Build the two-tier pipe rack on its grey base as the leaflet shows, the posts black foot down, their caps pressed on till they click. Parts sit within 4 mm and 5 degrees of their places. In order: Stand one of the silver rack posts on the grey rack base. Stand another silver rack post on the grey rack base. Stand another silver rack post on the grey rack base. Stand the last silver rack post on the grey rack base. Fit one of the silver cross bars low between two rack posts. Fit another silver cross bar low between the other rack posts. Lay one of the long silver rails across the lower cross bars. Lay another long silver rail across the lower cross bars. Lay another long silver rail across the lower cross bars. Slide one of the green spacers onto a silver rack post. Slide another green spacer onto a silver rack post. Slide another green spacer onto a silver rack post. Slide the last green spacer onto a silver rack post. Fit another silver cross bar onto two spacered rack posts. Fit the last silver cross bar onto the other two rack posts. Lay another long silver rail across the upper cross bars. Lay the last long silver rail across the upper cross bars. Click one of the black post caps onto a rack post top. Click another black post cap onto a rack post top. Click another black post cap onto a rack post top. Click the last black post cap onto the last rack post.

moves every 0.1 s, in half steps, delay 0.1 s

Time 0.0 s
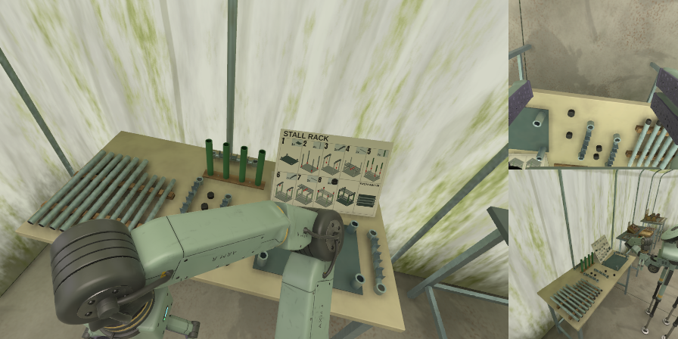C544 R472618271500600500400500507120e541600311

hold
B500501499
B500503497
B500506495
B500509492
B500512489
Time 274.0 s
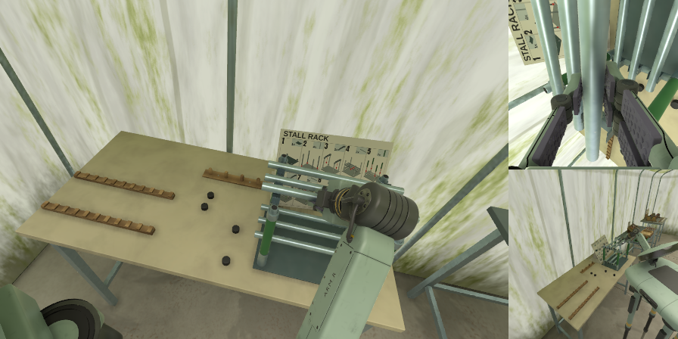C544 R555613342495573568485567427020e518629247

R500514500
R500508500
R500504500
hold
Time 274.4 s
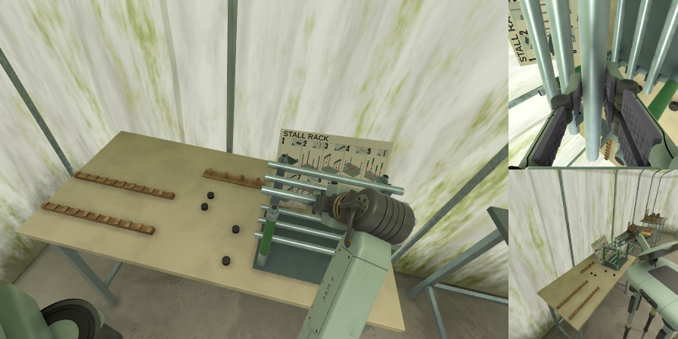C544 R555616342495573568485567427020e518631246

hold
hold
R499504498
R500510500
R500514500
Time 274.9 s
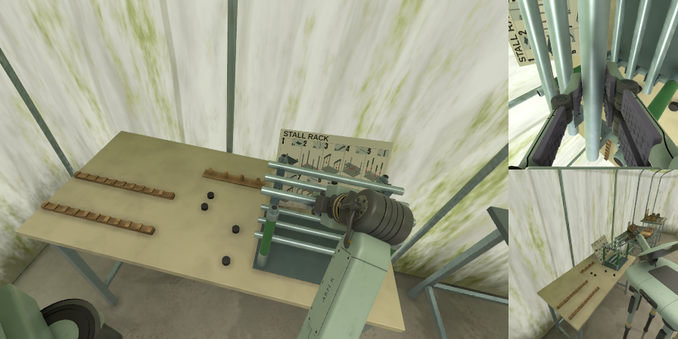C544 R554617342495573568485567427020e518632246

R500512500
hold
R502504499
hold
hold
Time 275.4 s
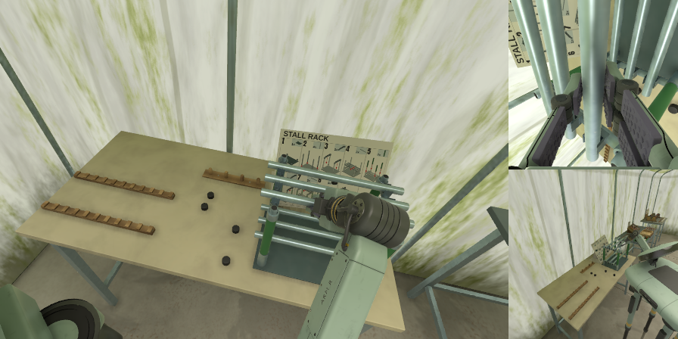C544 R555618342495573568485567427020e518633245

R500506500500500500511
hold
hold
hold
hold
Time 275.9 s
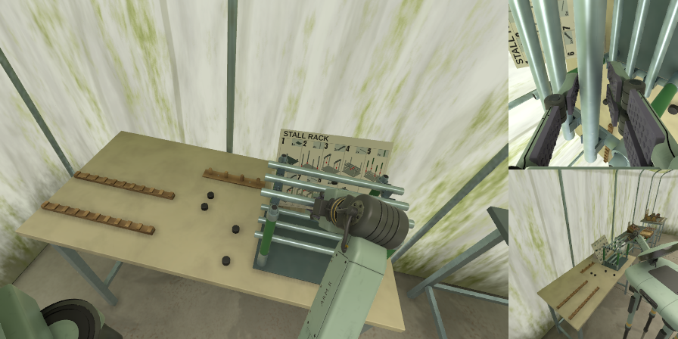C544 R555619342495573568485567427032e518634245

hold
R499492496
R497480485
R493464473500498500511
R487448462499498498500
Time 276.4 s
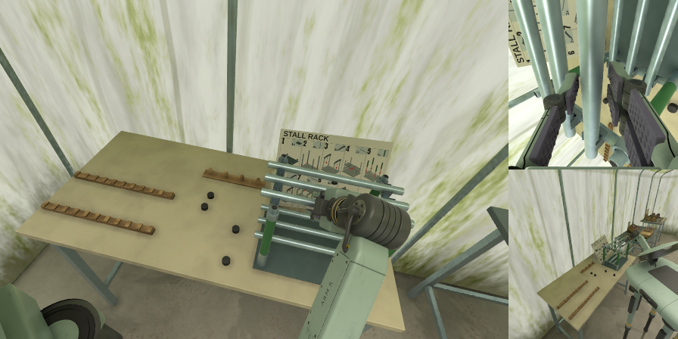C544 R554617341495573568485567427032e518633244

R469436468497492492500e490466500
R442432488494484482500e489458505
R421438511495476476500
R408446527495472476500
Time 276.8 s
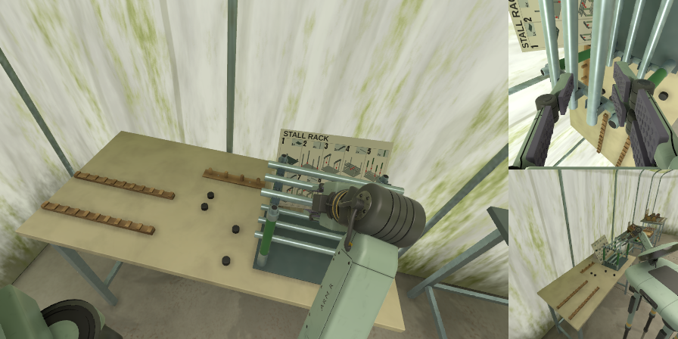C544 R548605335496574567494566426043e516626244

R405462540497472480500
R405472552500470480500
R411486558501470482500
R410498563500470483500
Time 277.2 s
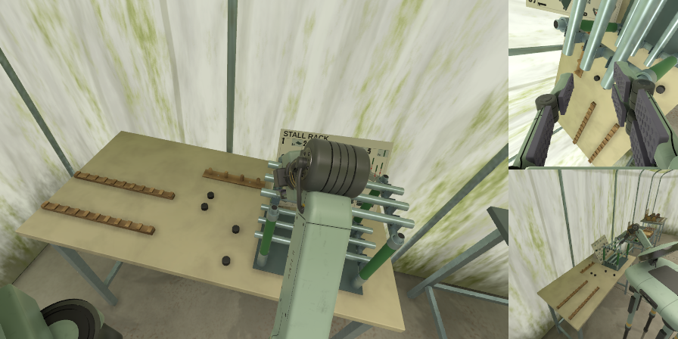C544 R528596343495576564520564426043e514618248

R412514566497470480500
R418530567496470478500e509500553
R427546563493472478500
R436562559493476478500
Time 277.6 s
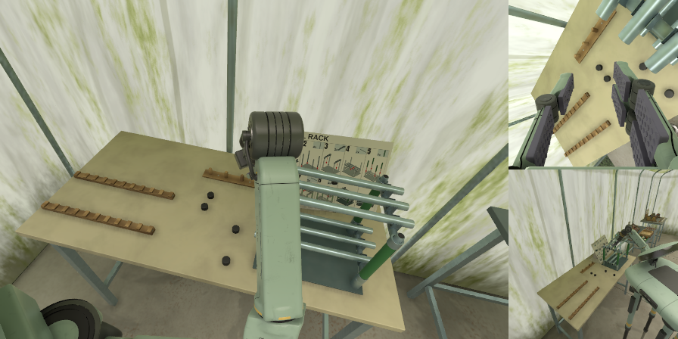C544 R509598357493578562545557432043e515616258

R440574554491478477500
R448580548491480477500
R451586545491482477500
R453590541490486480500
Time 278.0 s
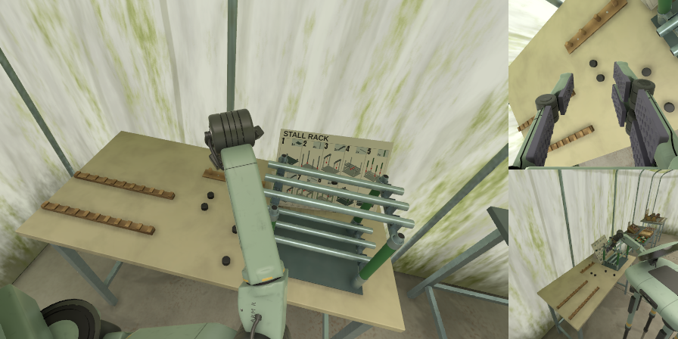C544 R496613368497583555565543438043e516617266

R456592537490488480500
R459596535490488480500e504512536
R461596531491488481500
R461598531491490481500
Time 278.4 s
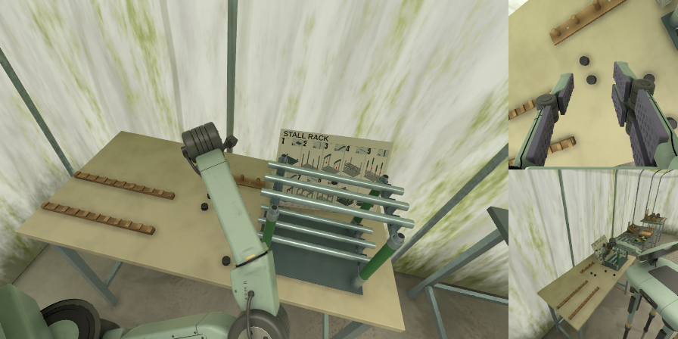C544 R487633377506587549577528442043e517619273

R462598530491492481500
R462598530490492483500
R464596526490492483500
R464598526493492483500
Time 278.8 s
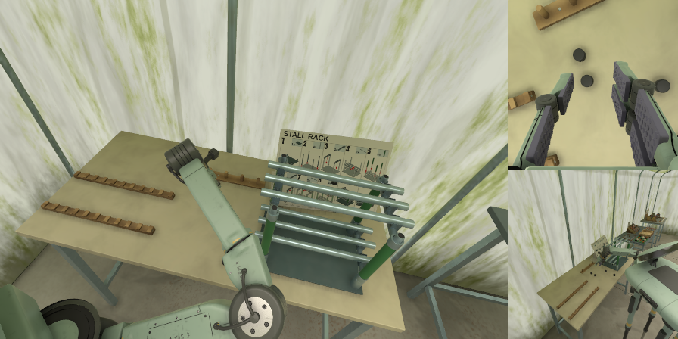C544 R479654383514589544583513446043e516620282

R471582521495494486500
R481556514496496491500
R489532508496498495500
hold
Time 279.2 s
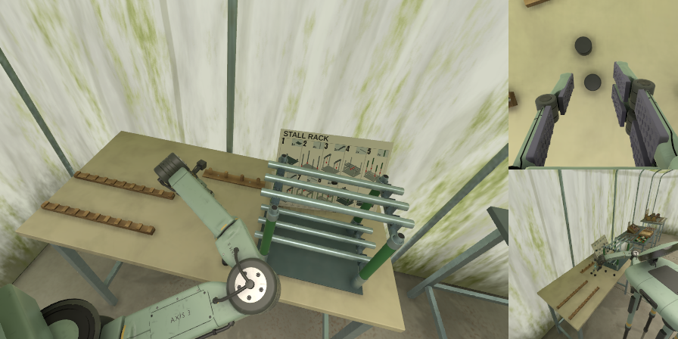C544 R472671388522589540587501450043e515621292

hold
hold
hold
R500510500
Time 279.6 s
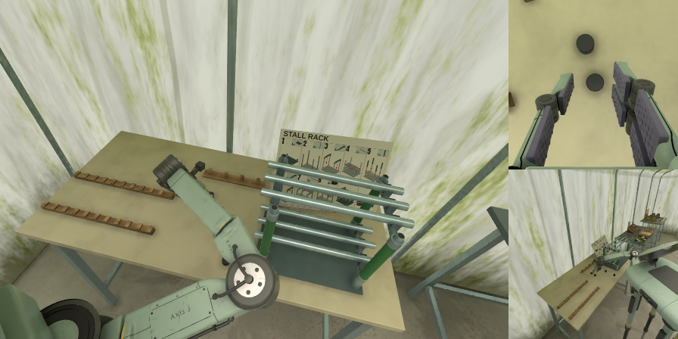C544 R472673388522589539587500450043e514621294

R500522497
R500532497499500498500
R502534499
R500534500e505522506
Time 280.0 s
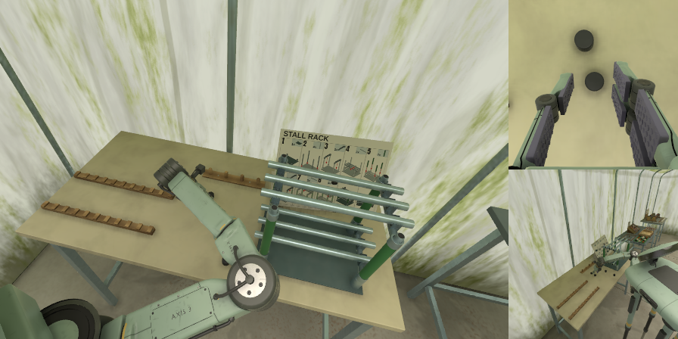C544 R472677388523589539587500450043e515622294

R500534500
R500528500
R500524500
R500512500
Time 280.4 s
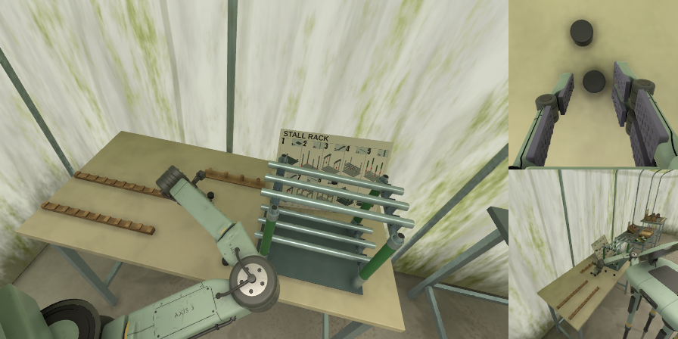C544 R472684388523589539587500450043e516626295

hold
hold
R500500500500500500460
R500500500500500500460
R500500500500500500460
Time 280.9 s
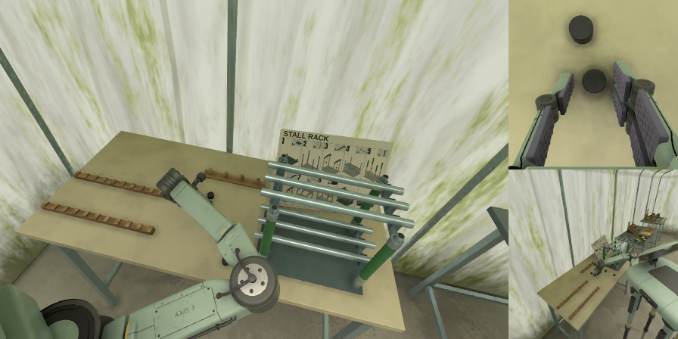C544 R472686388523589539587500450042e516627295

R500500500500500500462
hold
hold
hold
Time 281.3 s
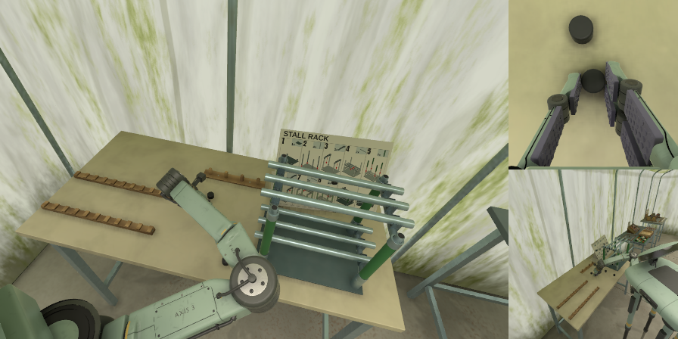C544 R472686388523589539587500450025e516627295

hold
hold
hold
R500484500
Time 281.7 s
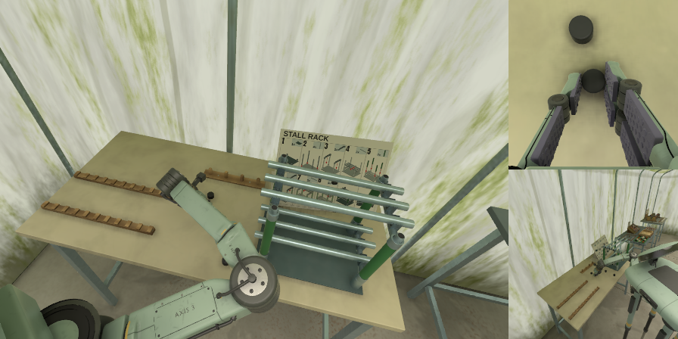C544 R472686388523589539587500450025e516627295

R500466500
R502442499500498500500
R507424500
R519408499500494500500
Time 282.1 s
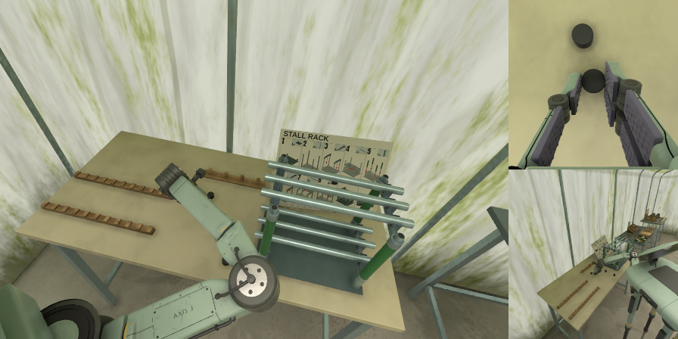C544 R472679388523589539587500451025e515624294

R529402496500490500500
R535398494500488500500
R538398494500488500500e502486472
R541402495500488500500e506510491
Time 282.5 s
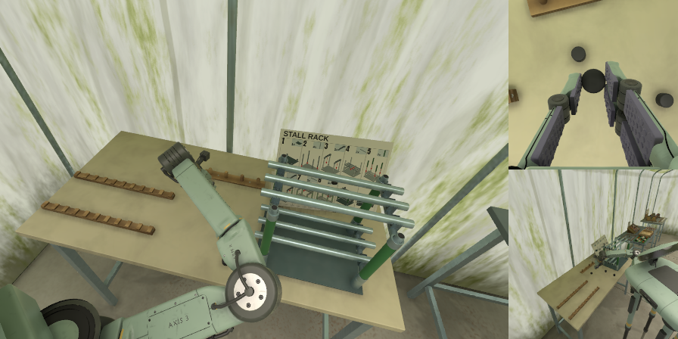C544 R478658387520589541590500456025e514617288

R547402493500490500500e505510494
R549404492500492500500e499492491
R549404489502492499500
R551406488503492500500
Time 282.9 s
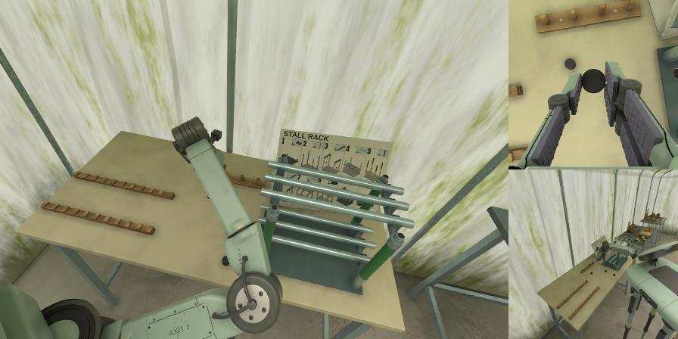C544 R487637386516589542593501464025e515617286

R555406487501492502500
R558410485501494502500
R561410485501494502500
R564416483501494502500
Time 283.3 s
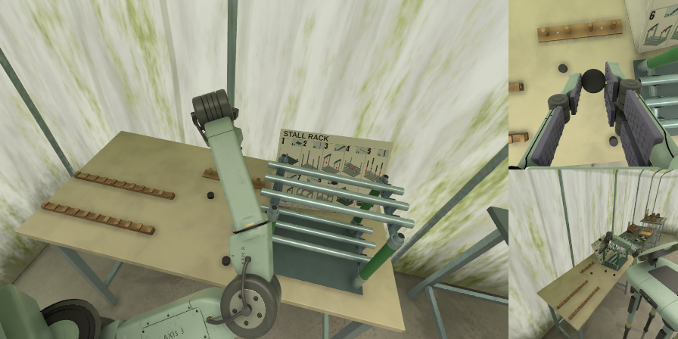C544 R499616383512589544595502469025e513612283

R570424481500494500500
R581442483500494497500
R594464486500494497500
R600500494499494496500
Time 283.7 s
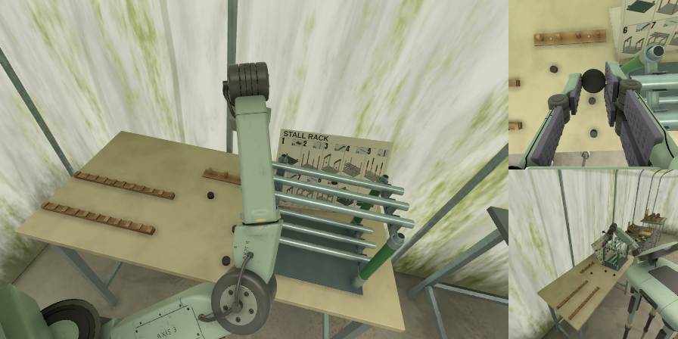C544 R514600379509589545597503474025e509606284

R594528503498494494500
R569536506498496494500
R544528505499498496500
R520514503
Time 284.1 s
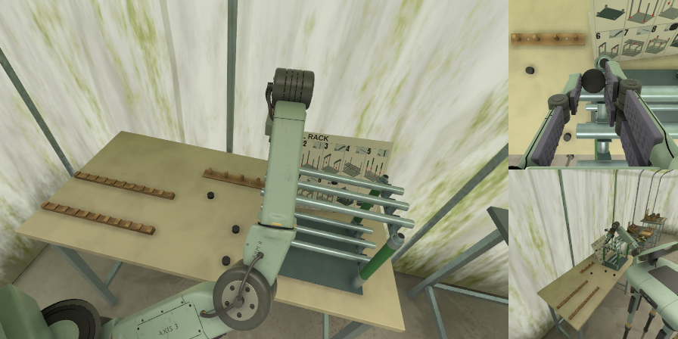C544 R533603378509589544598501479025e510608285

R506504501499500498500
hold
hold
R501506509
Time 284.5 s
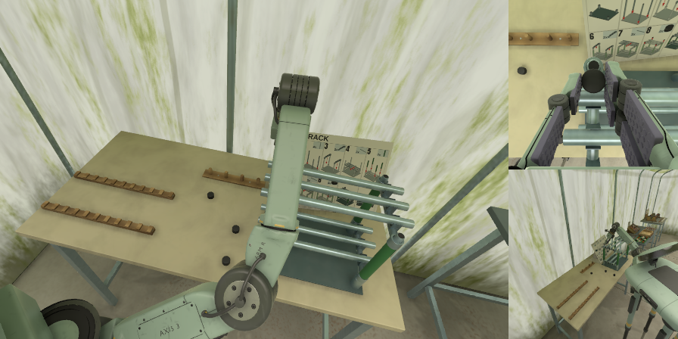C544 R535605379510589544598499479025e511609285

R503510518
R505514524501500502500
R505514524
R505516516
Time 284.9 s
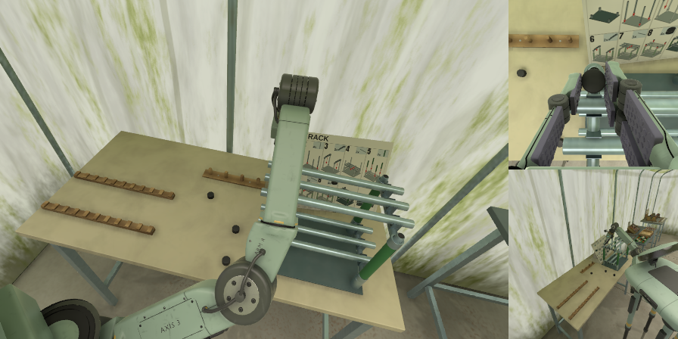C544 R536607382510589544598499479025e510609288

R503518508
R501518502
R502516499
R500516500
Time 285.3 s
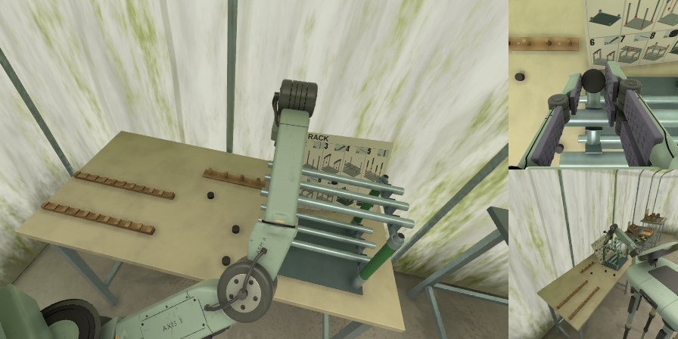C544 R536610384510589544598500479025e511611288

R500516500e509516499
R501514502
R501514502
R504516502
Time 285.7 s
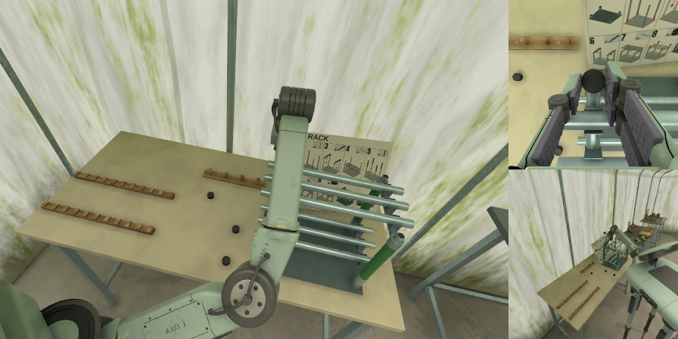C544 R536613384510589545598499479025e513614287

R505520504
hold
hold
R502512503
R501506502497500502512
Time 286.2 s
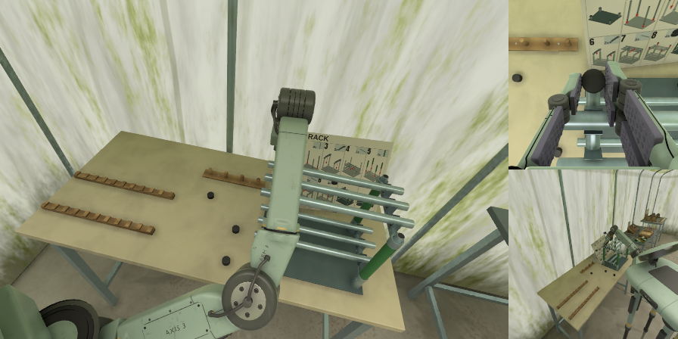C544 R536613384510588546598499479025e513614287

hold
R500504500
hold
R497496500
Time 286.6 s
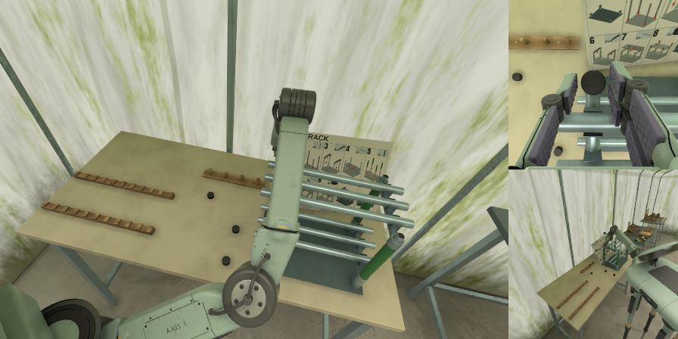C544 R537614384509589544598500479037e513614288

R498484501
R498466501502500499506
R496444501504498499500
R487430499504498502500
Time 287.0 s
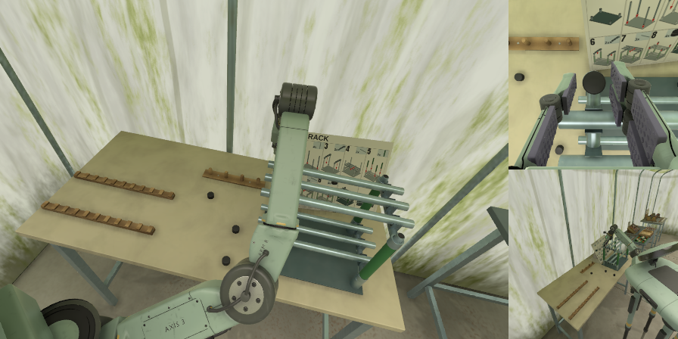C544 R536610384510589545598500479037e512612289

R455436503503498515500
R417454509504496526500
R398486513502496533500
R397516515495500534500
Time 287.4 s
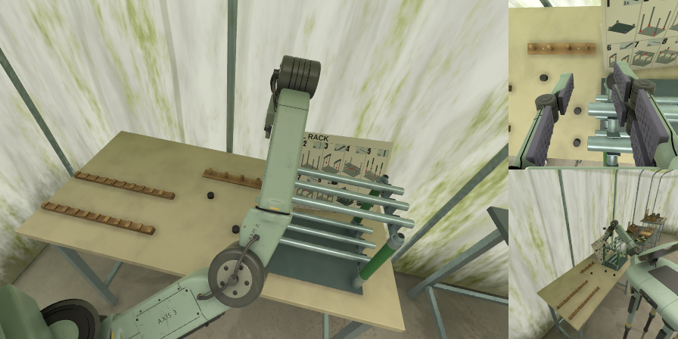C544 R527597385500588548598511482043e507605293

R404544518490506530500
R411564518488512524500
R421580518487516517500
R434586518489520508500e521544502
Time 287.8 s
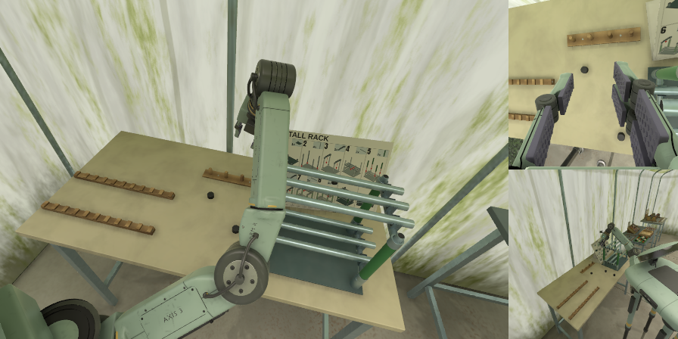C544 R506605389483589543593529476043e509611295

R443594520490522500500
R448596521492524493500
R454598521493526490500
R458598521495526486500
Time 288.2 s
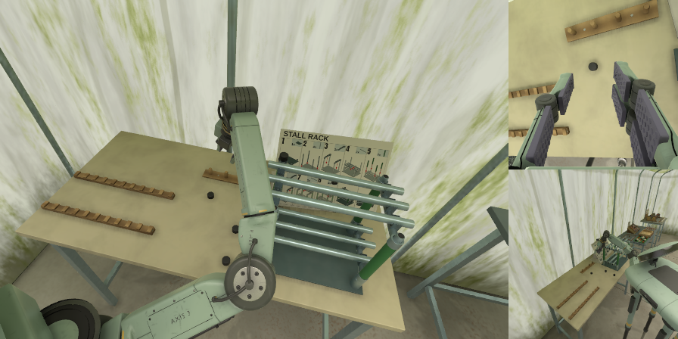C544 R493624393490591539587528459043e513619295

R461602521495524484500
R463602520497524482500
R464598522499524481500e491506529
R467598522497524480500e487506539
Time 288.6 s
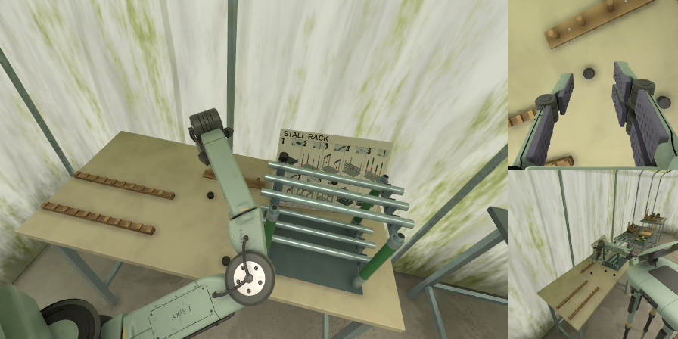C544 R484646397507593536580516443043e513620297

R467598522497524480500e481504549
R470592520499522481500e478504551
R476570515501516484500
R484546509500510490500
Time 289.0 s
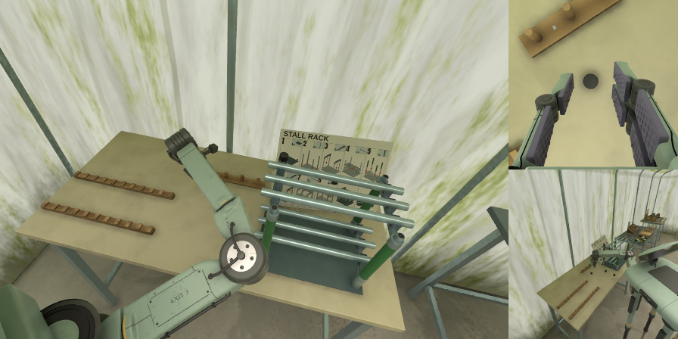C544 R477667402527591532571504429043e509622307

R494520505499506496500
hold
hold
hold
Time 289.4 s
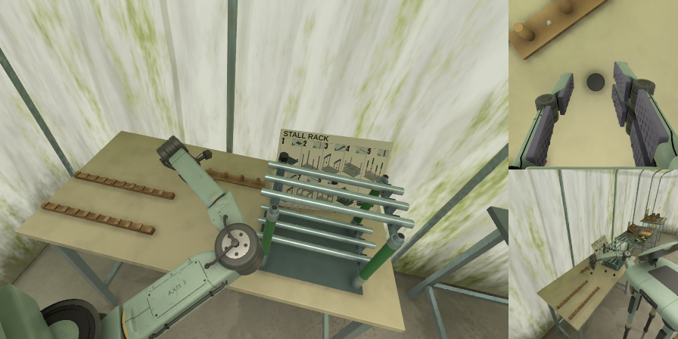C544 R475673404533589530567500426043e507622311

hold
R502512499
R500524497
R500532497
R500534497
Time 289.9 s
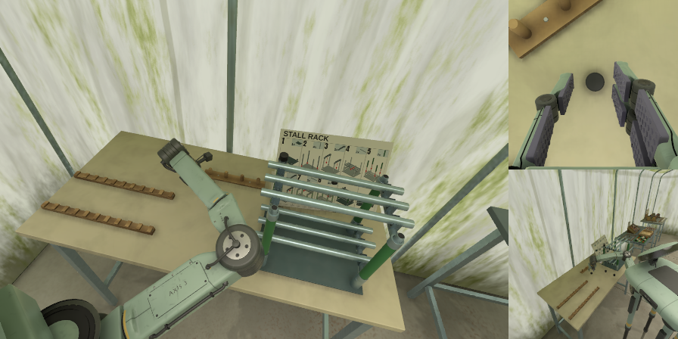C544 R475676403533589530567500426043e507623311

R502534499
R500532500
R500528500
R499524498
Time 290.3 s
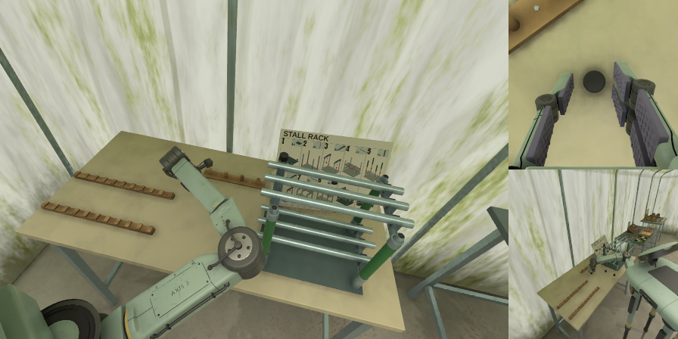C544 R475683403533589530567500426043e508626311

R500514500
hold
R500500500
hold
R500500500500500497460
